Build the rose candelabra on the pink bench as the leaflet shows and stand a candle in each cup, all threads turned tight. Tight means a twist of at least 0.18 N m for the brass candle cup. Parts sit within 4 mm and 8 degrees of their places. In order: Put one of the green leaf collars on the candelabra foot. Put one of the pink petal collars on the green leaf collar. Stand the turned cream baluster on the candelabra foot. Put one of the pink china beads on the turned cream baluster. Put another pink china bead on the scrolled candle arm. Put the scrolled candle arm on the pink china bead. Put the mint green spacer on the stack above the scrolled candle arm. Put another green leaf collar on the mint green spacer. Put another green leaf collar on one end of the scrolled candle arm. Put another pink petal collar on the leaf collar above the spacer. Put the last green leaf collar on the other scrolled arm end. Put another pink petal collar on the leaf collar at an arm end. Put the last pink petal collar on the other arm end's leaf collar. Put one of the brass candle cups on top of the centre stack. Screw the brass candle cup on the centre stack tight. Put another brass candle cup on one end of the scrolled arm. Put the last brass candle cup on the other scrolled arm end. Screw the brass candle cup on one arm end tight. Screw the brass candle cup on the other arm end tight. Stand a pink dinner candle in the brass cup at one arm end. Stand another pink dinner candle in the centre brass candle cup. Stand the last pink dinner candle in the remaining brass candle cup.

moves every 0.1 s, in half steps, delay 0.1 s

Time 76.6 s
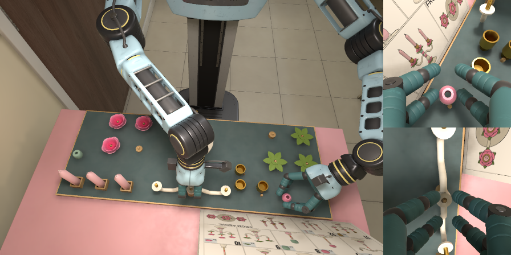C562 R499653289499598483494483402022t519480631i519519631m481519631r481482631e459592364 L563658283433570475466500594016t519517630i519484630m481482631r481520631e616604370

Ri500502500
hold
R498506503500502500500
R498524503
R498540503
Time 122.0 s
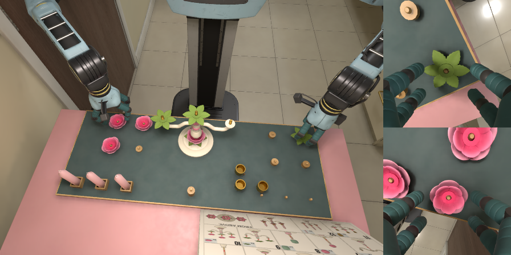C562 R437659348500600500403500476054t519465631i519535631m481535631r481465631e394590411 L590660334500600500557500582054t519535631i519465631m481464631r481536631e638588392

hold
hold
hold
R499518502500502500500 L501514503
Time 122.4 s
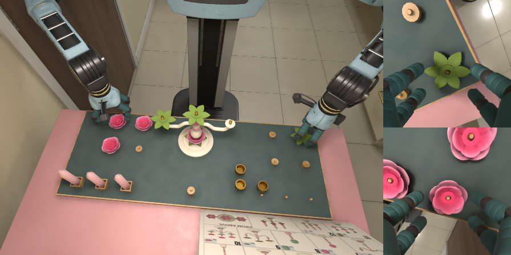C562 R437659348500600500403500476054t519465631i519535631m481535631r481465631e394590411 L589659334500600500557500582054t519535631i519465631m481464631r481536631e637588391

R496538502 L502528501
R496546502 L502536501
R497540501t500506500i500494500m500494500r500506500 L502534501
Rt500501500i500498500m500498500r500502500 L501528503
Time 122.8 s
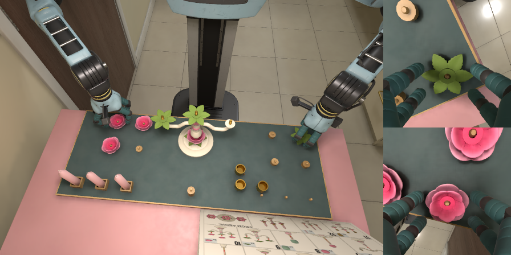C562 R436666348500600501403500477053t519466631i519535631m481535631r481465631e395592410 L589664334500600500557500582054t519535631i519465631m481464631r481536631e637589391

R501510503t500504499i500493499m500493499r500507499 L501522503
R501502503t500505500i500495500m500495500r500505500 L501514503
Rt500505500i500495500m500495500r500505500
Rt500505500i500496500m500495500r500505500
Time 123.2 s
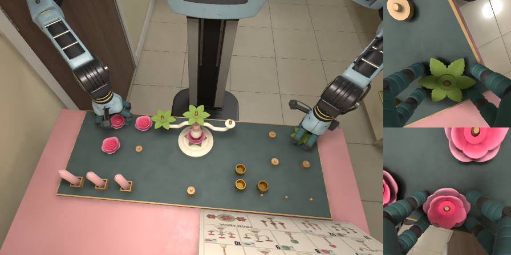C562 R436667349500600500403500477043t519471631i519530631m481529631r481471631e395592410 L589668334500600500557500582054t519535631i519465631m481464631r481536631e637590390

Rt500501500i500499500m500498500r500501500 Lt500494500i500506500m500506500r500494500
Rt500504499i500494499m500494499r500506499 Lt500488500i500512500m500512500r500488500
Li500511500m500512500
Lt500497500i500506499m500506499r500494499
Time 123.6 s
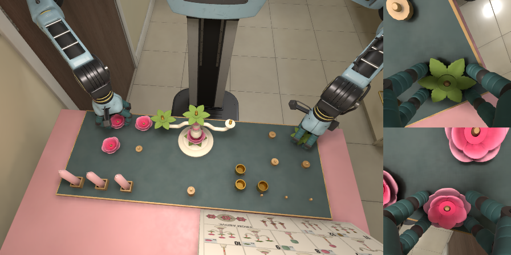C562 R436667348500600500403500477041t519472631i519529631m481528631r481472631e395592410 L589668334500600500557500582038t519526631i519472631m481472631r481527631e637590390

Ri500494499r500505499 Lt500498500i500506499m500505499r500495499
Lt500498499
Lt500497499i500505499m500504499
R499494502 Li500504499
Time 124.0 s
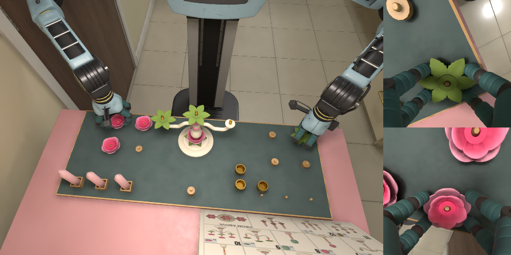C562 R436667348500600500403500477041t519472631i519529631m481528631r481472631e395592410 L589668334500600500557500582037t519527631i519473631m481473631r481527631e637590390

R499486502
R499478502 L499494502
R501472503 L499488502
R502468501 L501478503
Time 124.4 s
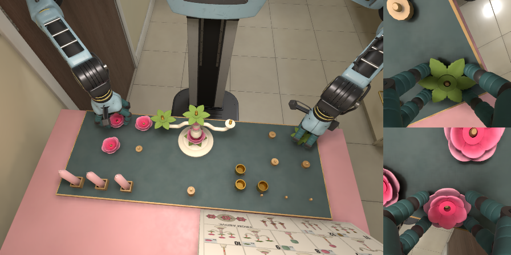C562 R436664349500600500403500477041t519472631i519529631m481528631r481472631e394592410 L589667334500600500557500582037t519527631i519473631m481473631r481527631e637590390

R502468501 L501472503
R499476502 L501468503
L499468502
L499476502
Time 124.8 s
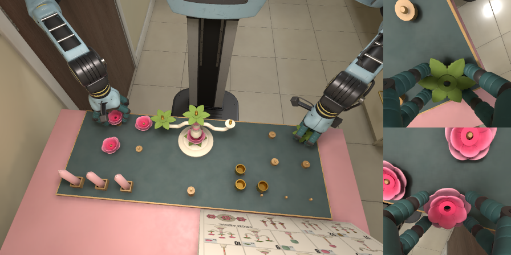C562 R436660348500600500403500477041t519472631i519529631m481528631r481472631e394590411 L589662334500600500557500582037t519527631i519473631m481473631r481527631e637589391

hold
hold
L502498501
hold
hold
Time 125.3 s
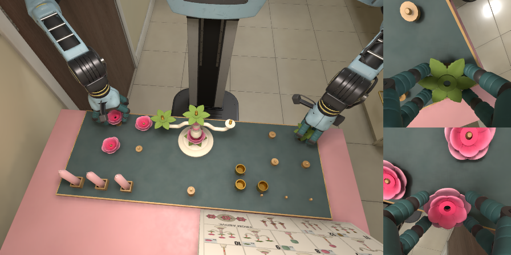C562 R436660348500600500403500477041t519472631i519529631m481528631r481472631e394590411 L589661334500600500557500582037t519527631i519473631m481473631r481527631e637588391

L482490498
L460478495
L431464487e476500454
L412452483e464498439
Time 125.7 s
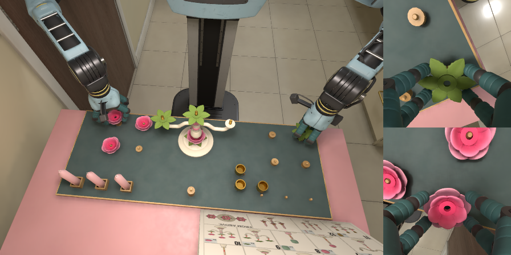C562 R436660349500600500403500477041t519472631i519529631m481528631r481472631e394591411 L582657333500600500557500582037t519527631i519473631m481473631r481527631e636589388

L397444481e451492426
L390440480
L388438479
L388438479
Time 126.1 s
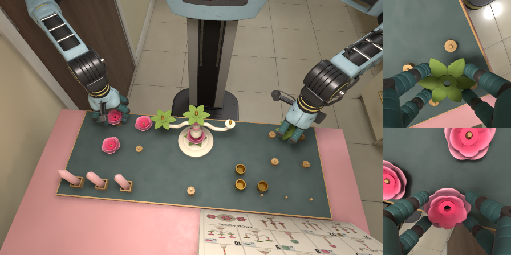C562 R436660348500600500403500477041t519472631i519529631m481528631r481472631e394591411 L567648329501600500557500582037t519527631i519473631m481473631r481527631e627587376

L387438478
L388438479
L393440480
L400446483
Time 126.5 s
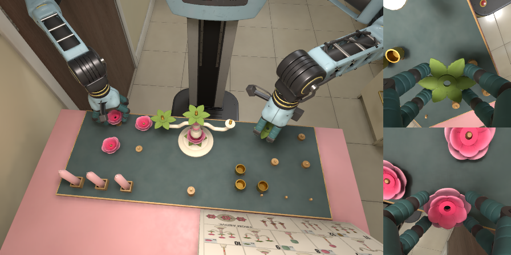C562 R436660348500600500403500477041t519472631i519529631m481528631r481472631e394591411 L548638325501600500557499582037t519527631i519473631m481473631r481527631e614585364

L420456486499498502500
L441468491
L469480496
hold
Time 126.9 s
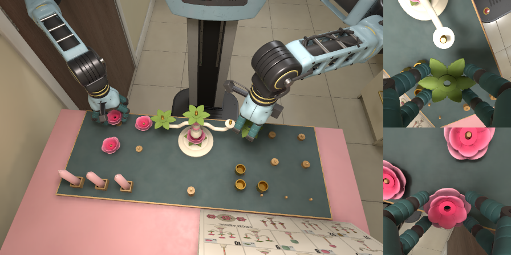C562 R436660348500600500403500477041t519472631i519529631m481528631r481472631e394591411 L536632323500600500556499583037t519527631i519473631m481473631r481527631e604583359

L499496502
hold
hold
hold
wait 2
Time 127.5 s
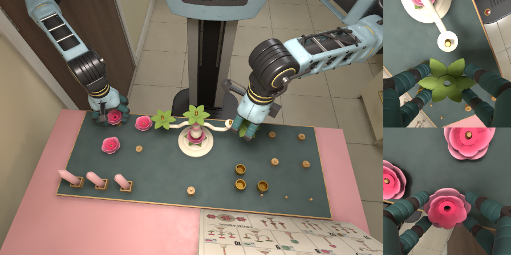C562 R436660349500600500403500477041t519472631i519529631m481528631r481472631e394591411 L536632323500600500556500583037t519527631i519473631m481473631r481527631e604583359

L503500502
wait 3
L490500510
L478500519
L464502528e480494491
Re501494496 L457502534
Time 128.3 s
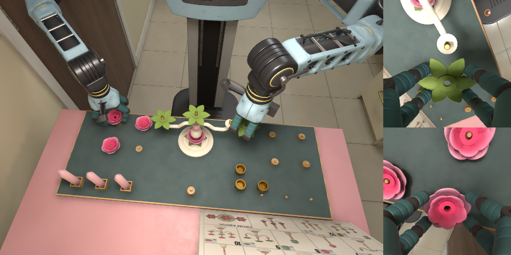C562 R436660348500600500403500477041t519472631i519529631m481528631r481472631e394591411 L534632325500600500556500583037t519527631i519473631m481473631r481527631e602583358

R502498501 L461502532
L470502526
L484506516
L493512507
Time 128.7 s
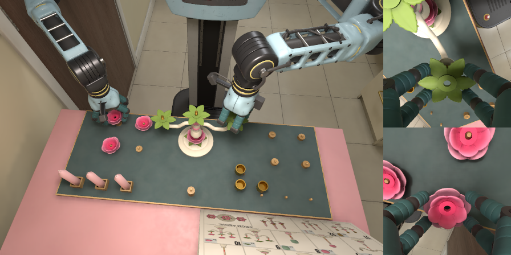C562 R436660348500600500403500477041t519472631i519529631m481528631r481472631e394591411 L528633329500600500556500583037t519527631i519473631m481473631r481527631e599582357

L501516503
L502516501
hold
hold
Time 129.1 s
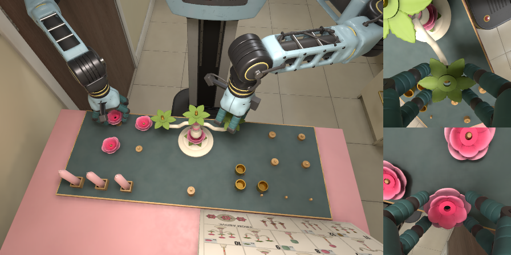C562 R436660348500600500403500477041t519472631i519529631m481528631r481472631e394591411 L527635330500600500556500583037t519527631i519473631m481473631r481527631e599584357

hold
hold
L502506501
L501512503
L501516503
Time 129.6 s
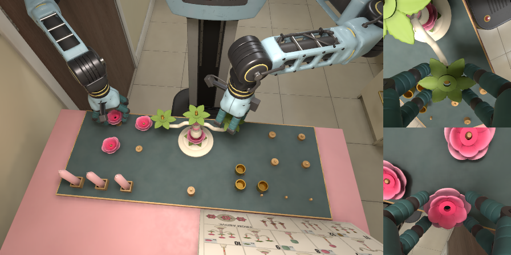C562 R436660348500600500403500477041t519472631i519529631m481528631r481472631e394591411 L527636330500600500556500583037t519527631i519473631m481473631r481527631e599584357

L501516503t500498500i500504499m500502500r500497499
L502512501t500499500i500501500m500501500r500499500
Lt500501500i500499500m500499500r500501500
Lt500503500i500497500m500497500r500503500
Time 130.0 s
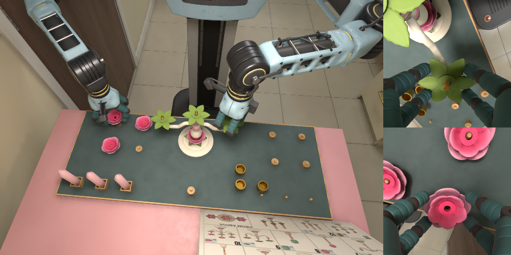C562 R436660348500600500403500477041t519472631i519529631m481528631r481472631e394591411 L527639330500600500556500583039t519527631i519472631m481472631r481528631e599585357

Lt500505500i500495500m500495500r500505500
Lt500509500i500491500m500491500r500509500
Lt500507500i500493500m500493500
Lr500505500
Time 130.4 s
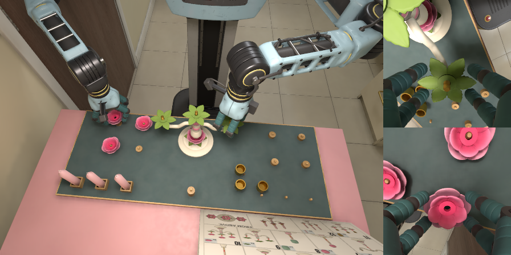C562 R436660348500600500403500477041t519472631i519529631m481528631r481472631e394591411 L527639330500600500556500583053t519535631i519466631m481466631r481534631e599585357

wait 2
R505496503
R520486506
R539470510
R565450515500498500500
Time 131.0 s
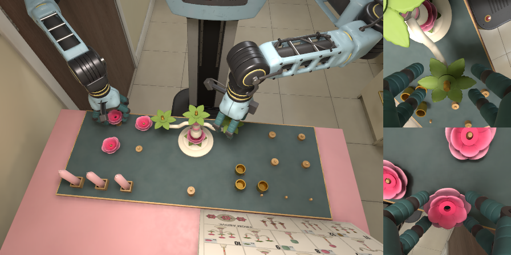C562 R438659349500600500403500477041t519472631i519529631m481528631r481472631e394590410 L527639330500600500556500583056t519536631i519464631m481464631r481536631e599585357

R584436519
R599424522500496500500
R606422522 L503496502
R611420518500496500500 L503478502
